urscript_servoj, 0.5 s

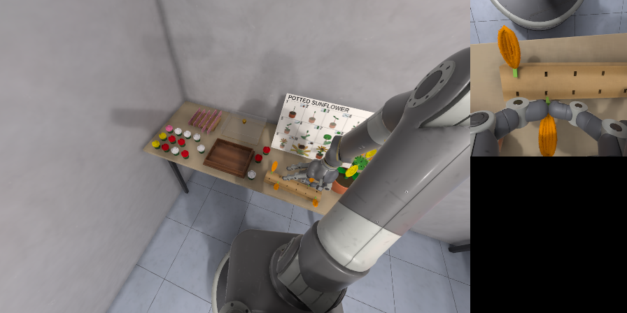R joints 35 24 13 131 -9 29 -98, 429 -139 64, 3 7 -100, 39 92 8, 0, tips 0 -13 158, 30 111 167, 0 10 160, -30 111 167. Torso joints 702. Base. Camera 13 164 812, 58 6 -81, 10 -99 0
servoj([0.6167, 0.4141, 0.2183, 2.2916, -0.1485, 0.5135, -1.7044])
rq_move(255)
set_thumb([0.000, -0.013, 0.158])
set_index([0.030, 0.111, 0.167])
set_middle([0.000, 0.010, 0.160])
set_ring([-0.030, 0.111, 0.167])
set_torso([0.702])
set_base([0.000, 0.000, 0.0000])

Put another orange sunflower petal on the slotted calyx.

servoj([0.5721, 0.2582, 0.1550, 2.2754, -0.1152, 0.6775, -1.4702])
set_thumb([0.000, -0.010, 0.157])
set_index([0.030, 0.112, 0.167])
set_middle([0.000, 0.006, 0.159])
set_ring([-0.030, 0.112, 0.167])
set_base([0.000, 0.000, 0.0003])
